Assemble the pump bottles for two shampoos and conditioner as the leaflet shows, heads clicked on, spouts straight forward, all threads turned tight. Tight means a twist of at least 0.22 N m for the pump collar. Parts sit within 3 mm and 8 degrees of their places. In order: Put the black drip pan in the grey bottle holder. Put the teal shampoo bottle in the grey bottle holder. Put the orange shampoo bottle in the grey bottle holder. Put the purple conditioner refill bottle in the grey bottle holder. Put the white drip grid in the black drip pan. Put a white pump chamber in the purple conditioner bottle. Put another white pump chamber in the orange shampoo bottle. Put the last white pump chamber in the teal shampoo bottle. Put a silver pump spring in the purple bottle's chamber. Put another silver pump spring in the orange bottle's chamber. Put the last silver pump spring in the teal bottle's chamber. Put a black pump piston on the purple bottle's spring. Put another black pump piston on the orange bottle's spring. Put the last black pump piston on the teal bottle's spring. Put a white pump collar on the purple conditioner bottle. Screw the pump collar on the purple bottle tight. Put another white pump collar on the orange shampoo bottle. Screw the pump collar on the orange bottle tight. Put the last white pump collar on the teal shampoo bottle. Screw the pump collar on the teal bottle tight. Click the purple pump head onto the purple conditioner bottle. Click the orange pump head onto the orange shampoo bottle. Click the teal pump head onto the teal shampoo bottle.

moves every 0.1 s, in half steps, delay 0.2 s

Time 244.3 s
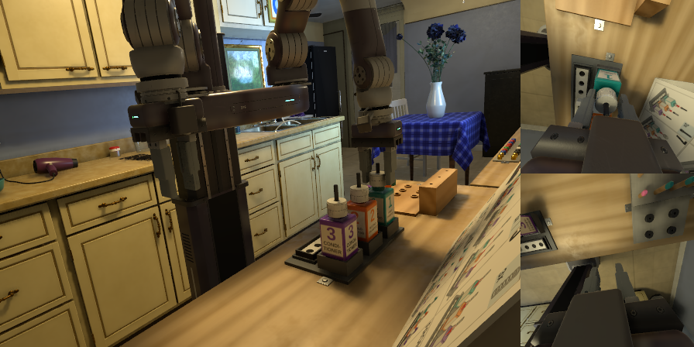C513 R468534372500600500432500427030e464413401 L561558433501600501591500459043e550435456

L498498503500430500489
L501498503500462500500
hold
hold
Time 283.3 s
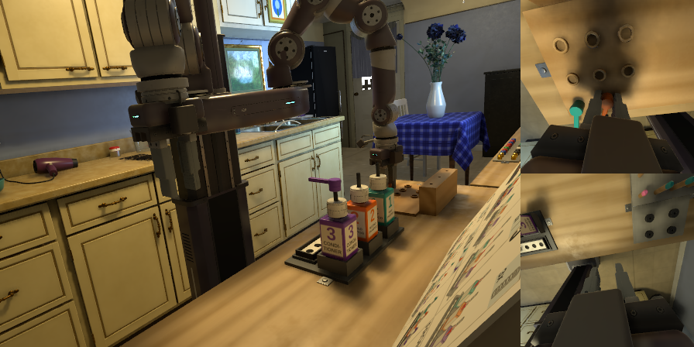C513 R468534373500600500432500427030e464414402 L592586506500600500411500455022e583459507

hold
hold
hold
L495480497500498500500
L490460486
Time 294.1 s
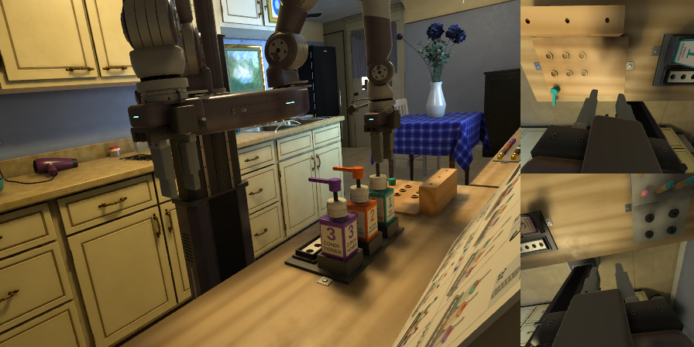C513 R468534373500600500432500427030e464414402 L583559486500600500418500443035e575432489

L555540592500508500500
L557542593501508498500
L553544588501508498500
L549546580501506498500
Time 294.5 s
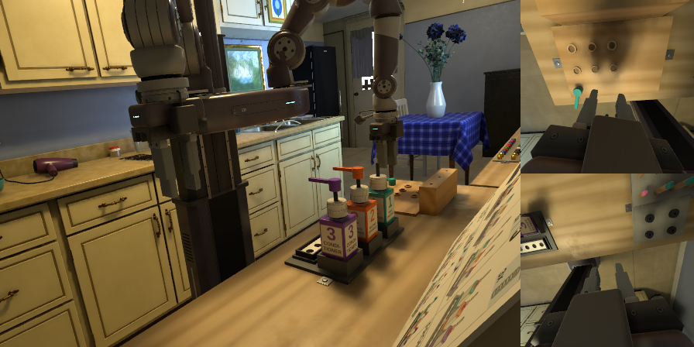C513 R468534373500600500432500427030e464414402 L594570507499600499414498449035e588441506

L536544557501504498500
L523536530
L511520512
L505504503
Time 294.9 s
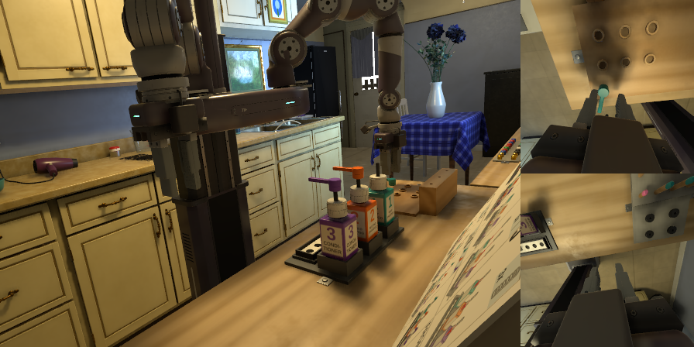C513 R468534373500600500432500427030e464414402 L600579517499600498413498451035e594451517

hold
hold
hold
hold
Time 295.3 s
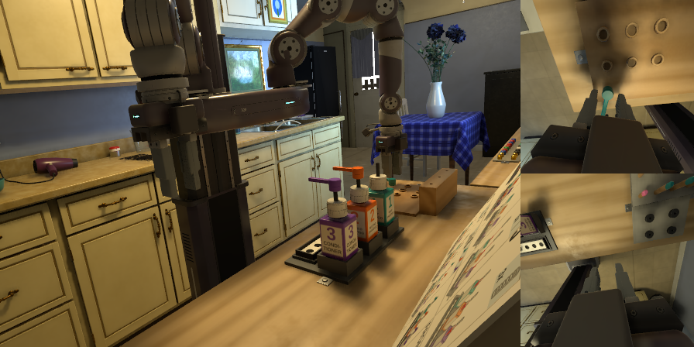C513 R468534373500600500432500427030e464414402 L600579517499600499413499451035e594452517

L497500501
L496500499
hold
hold
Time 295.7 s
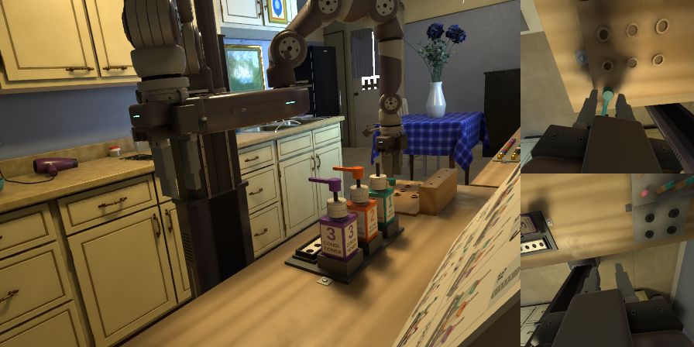C513 R468534373500600500432500427030e464414402 L600580517499600499413499451035e594452517

hold
L497512501501502498500
L497526501
L497530501501502498500
L499526502
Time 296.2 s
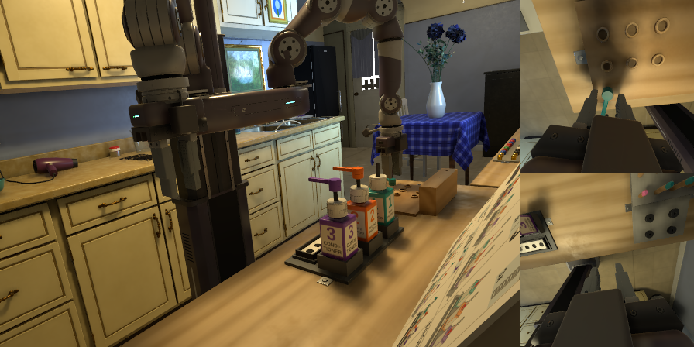C513 R468534373500600500432500427030e464414402 L600583517500600500412500452035e592455517

L499514502
hold
hold
L498498499500500500480
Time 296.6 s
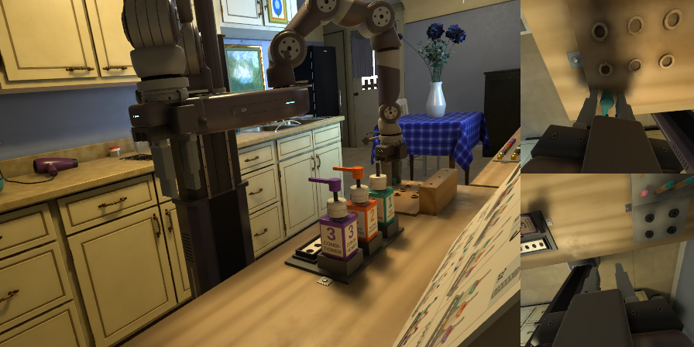C513 R468534373500600500432500427030e464414402 L600586517500600500412500452035e591459517

hold
L499500502
hold
hold
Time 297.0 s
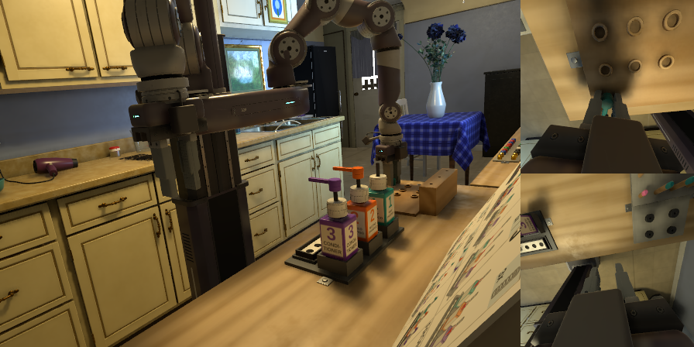C513 R468534373500600500432500427030e464414402 L600586517500600500412500452022e591459516

L499500502500500500492
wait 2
L495482497
L492462487500498500500
L482448466500496500500
L471442443500494500500
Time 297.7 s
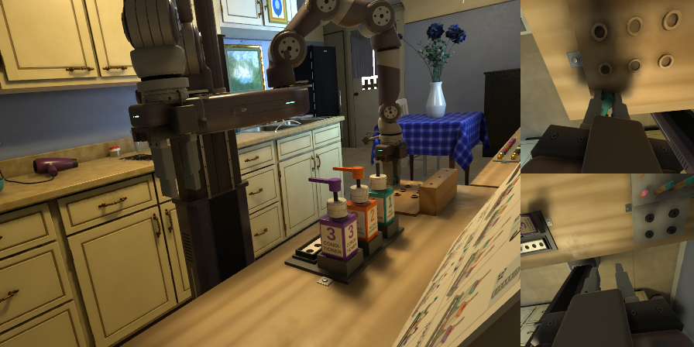C513 R468534373500600500432500427030e464414402 L600584516500600500412500452022e590455515

L464440426500492500500
L458444420499492502500
L457448419497492501500
L457450419497490501500
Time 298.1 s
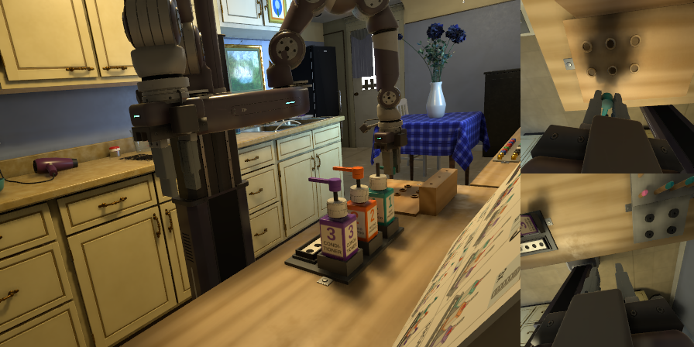C513 R468534373500600500432500427030e464414402 L593570501501600501415501447022e581443503

L455452418499490502500e462454435
L455454418499492502500e457458439
L454454415499492502500e454460444
L456452413497492501500e447460451
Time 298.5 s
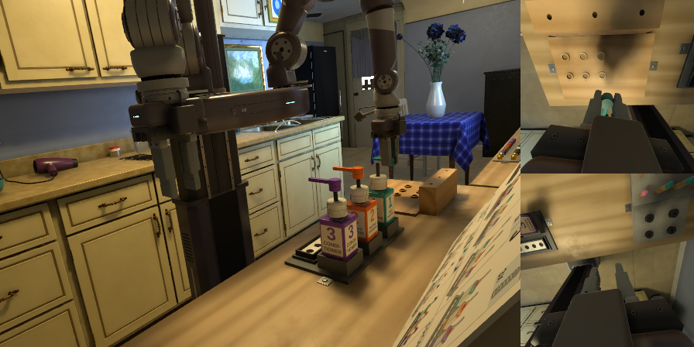C513 R468534373500600500432500427030e464414403 L585559484501600501419501442022e571433490

L457452414497492501500
L456452416498490503500
L457454414498490503500
L457454414498492503500
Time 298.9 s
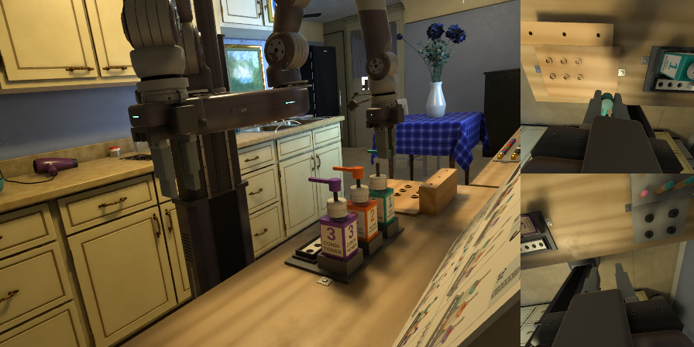C513 R468534373500600500432500427030e464414402 L577549466502600501423502436022e559425481

L458456413499492502500
L458458413499490502500
L459464415498490503500
L463474423498492503500
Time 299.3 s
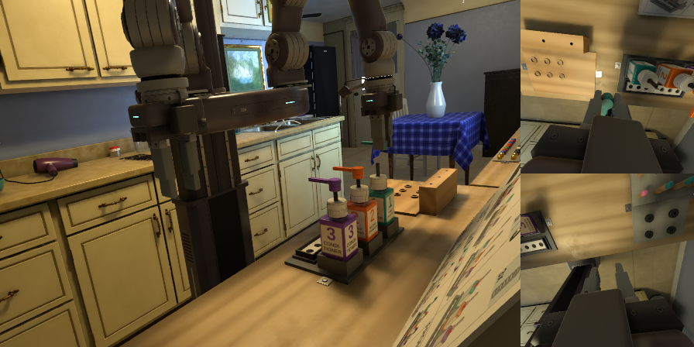C513 R468534373500600500432500427030e464414402 L569541449502600501427502432022e549421474

L474496446497494501500
L484514470
L492512490
hold
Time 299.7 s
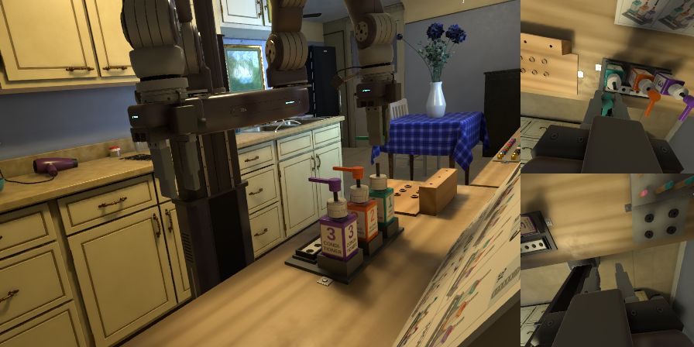C513 R468534372500600500432500427030e464414402 L563539435501600501431501428022e546422469

L501498503
hold
hold
hold
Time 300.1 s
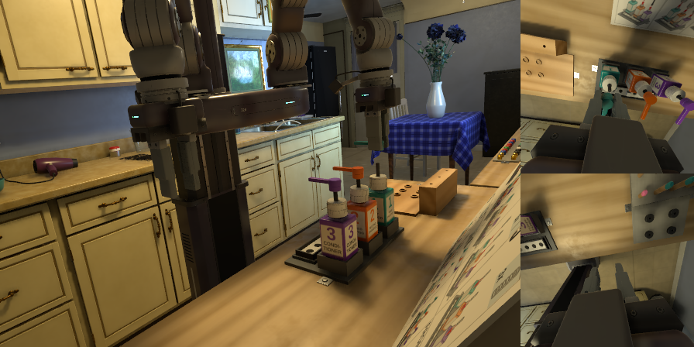C513 R468534373500600500432500427030e464414402 L562539434501600500431501428022e546422468

hold
L501498503
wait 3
L499502502
L499506502
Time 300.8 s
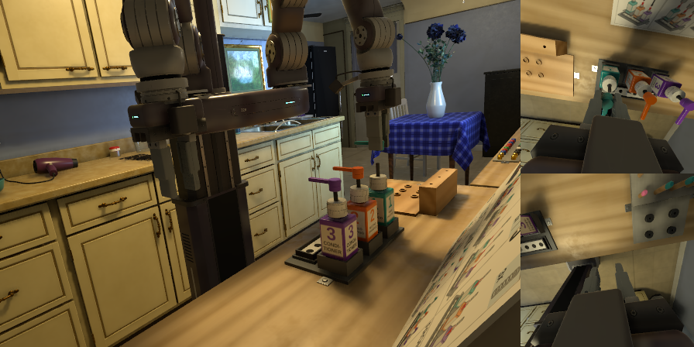C513 R468534373500600500432500427030e464414402 L563539434501600500431501428022e546422468

L497510501
L497510501499498502500
L496508502
L498508503
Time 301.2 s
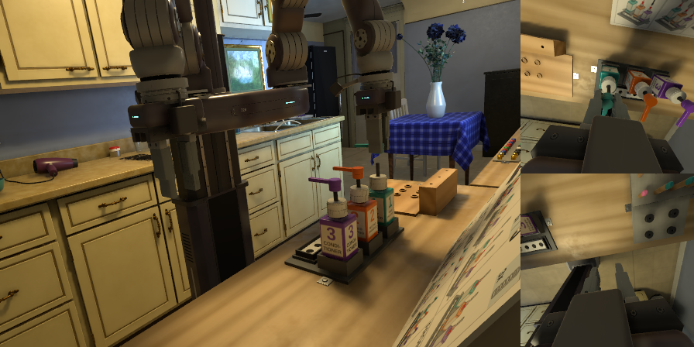C513 R468534372500600500432500427030e464414402 L562541434500600500431500428022e546424467

L497508501
L497508501
L499510502
L499510502
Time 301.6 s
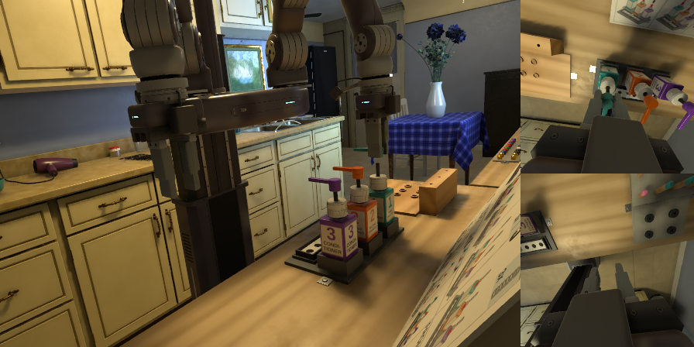C513 R468534373500600500432500427030e464414402 L562543433500600500431500427022e546425466

L498510503
L498508503
L501508503
L501510503
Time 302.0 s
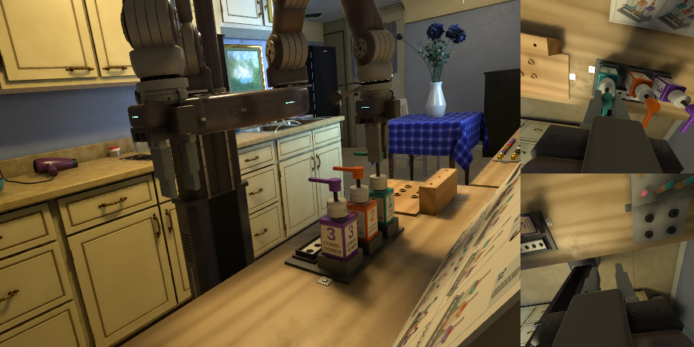C513 R468534372500600500432500427030e464414402 L561546433500600500431500427022e547427465

L501510503
L499510504
L499508504
L501498503
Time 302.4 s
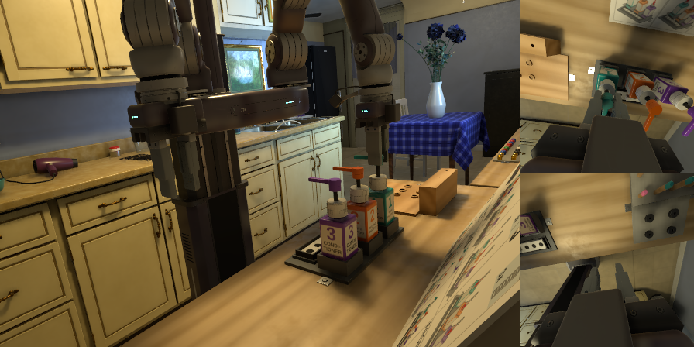C513 R468534373500600500432500427030e464414402 L562547433500600500431500427022e547428464

hold
hold
hold
hold
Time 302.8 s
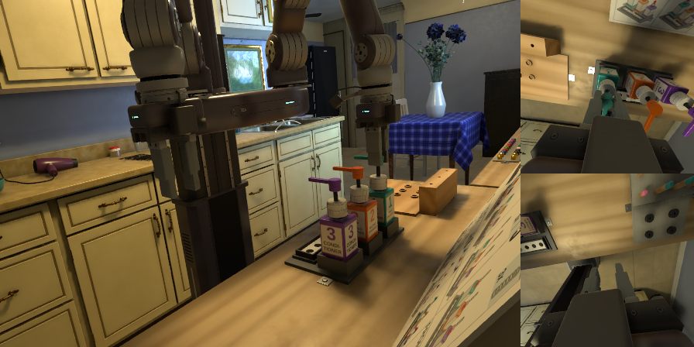C513 R468534373500600500432500427030e464414402 L562547433500600500431500427022e547428464

hold
L498504503
L498510503
L498514506
L498518506
L499522504
L501520503
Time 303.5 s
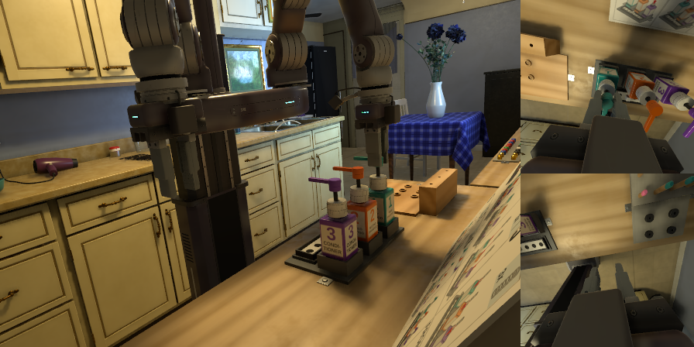C513 R468534373500600500432500427030e464414402 L561549434500600500431500427022e547429463

hold
hold
L498510506
L498504506
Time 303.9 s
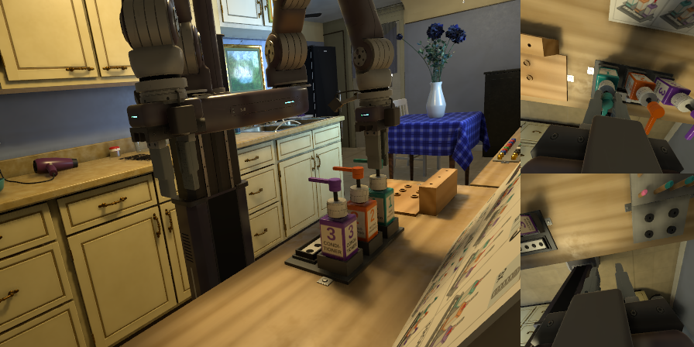C513 R467534373500600500432500427030e464414402 L561549433501600499431500427022e547429463

L498500506504500505500
L498496506504500505500
L499496504
hold
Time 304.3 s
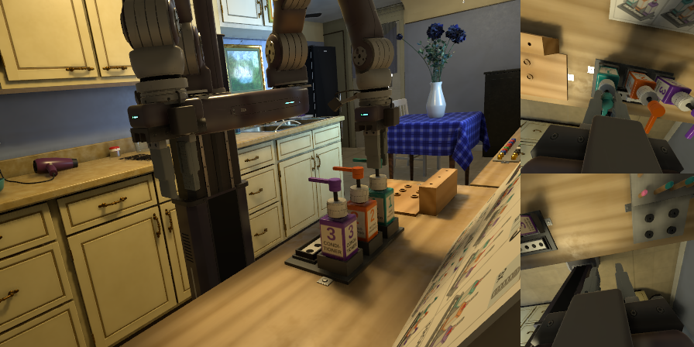C513 R468534372500600500432500427030e464414402 L561549434499600501431500427022e548429463

hold
hold
L502498501502500501500
L502502501
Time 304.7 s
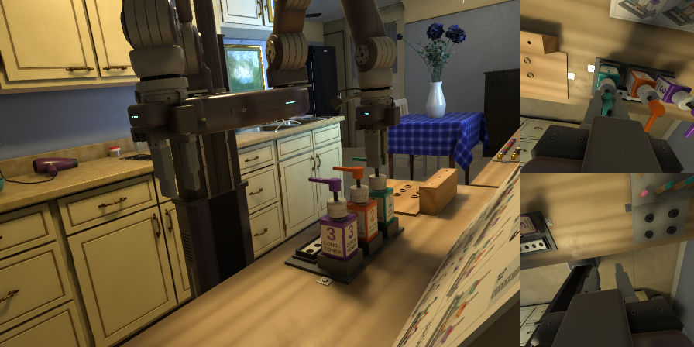C513 R468534373500600500432500427030e464414402 L561548434498600501431500427022e548429463

L501504503
hold
L499502504498500499510
hold
